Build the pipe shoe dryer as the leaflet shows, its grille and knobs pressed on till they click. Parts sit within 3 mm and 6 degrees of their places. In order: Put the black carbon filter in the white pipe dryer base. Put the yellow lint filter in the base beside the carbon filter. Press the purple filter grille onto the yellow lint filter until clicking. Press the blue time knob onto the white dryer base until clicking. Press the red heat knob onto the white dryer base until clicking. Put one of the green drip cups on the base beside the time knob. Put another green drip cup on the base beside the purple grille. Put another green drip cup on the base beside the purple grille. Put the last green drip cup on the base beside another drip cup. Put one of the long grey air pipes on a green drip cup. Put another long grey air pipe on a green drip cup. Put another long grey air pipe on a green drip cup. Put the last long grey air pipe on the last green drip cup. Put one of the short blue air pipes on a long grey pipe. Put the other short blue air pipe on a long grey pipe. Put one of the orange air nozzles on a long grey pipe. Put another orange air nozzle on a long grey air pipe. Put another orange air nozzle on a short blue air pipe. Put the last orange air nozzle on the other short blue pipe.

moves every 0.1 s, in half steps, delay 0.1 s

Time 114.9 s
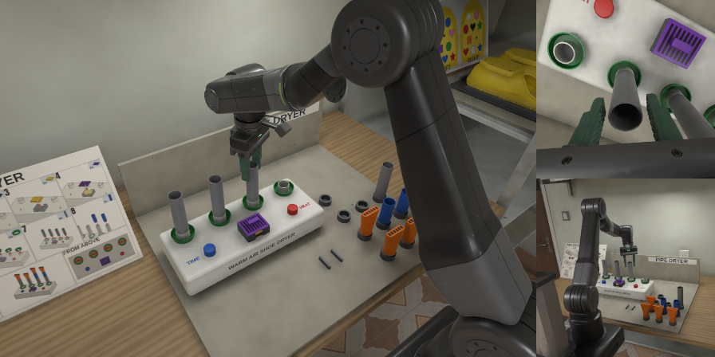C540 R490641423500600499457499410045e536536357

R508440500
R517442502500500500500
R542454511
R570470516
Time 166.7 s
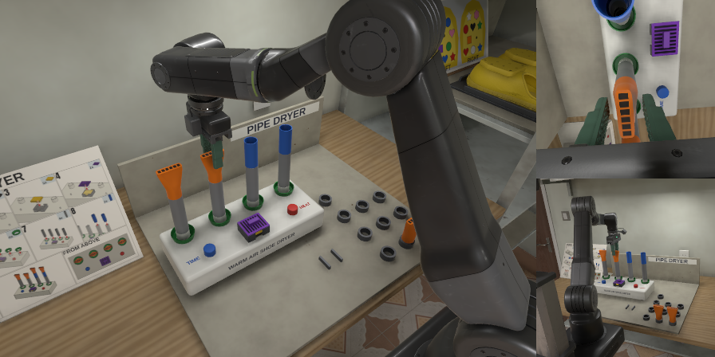C540 R470620409500600500557500418036e533534346

R512436497
R524436498
R553456498
R578482498
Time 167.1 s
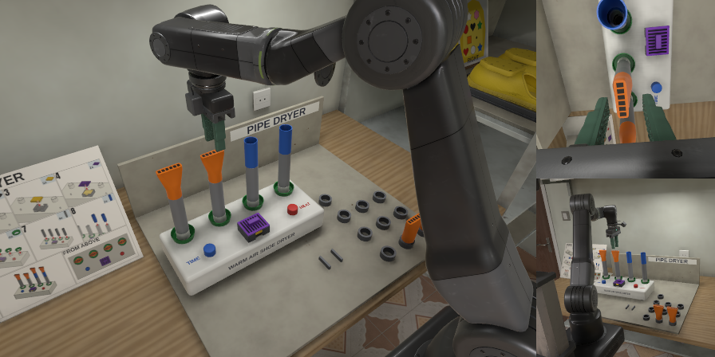C540 R475608408500600500557500418036e539529343

R596508496
R602526496
R604534496
R604538496
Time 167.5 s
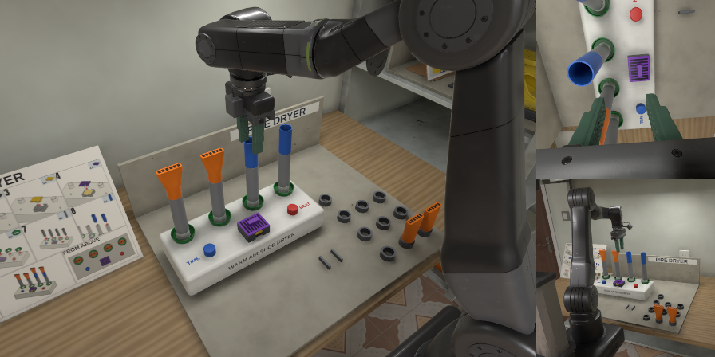C540 R497613408500600500557500418044e551523339

R604540496
R602540496
R601540494
R601540494
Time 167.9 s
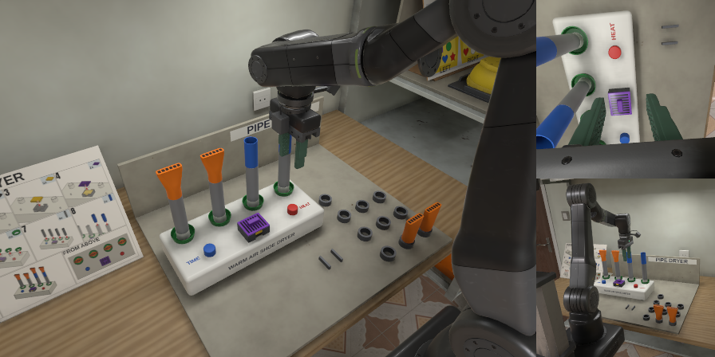C540 R519622407499600500557500418044e561520337

R602538496
R602538496
R602540496
R602540496
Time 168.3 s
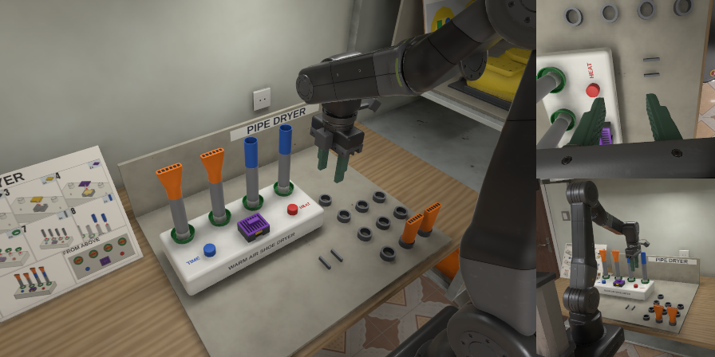C540 R541631406499600500557500418044e568518336

R601540494
R601540494
R600540497
R600540497
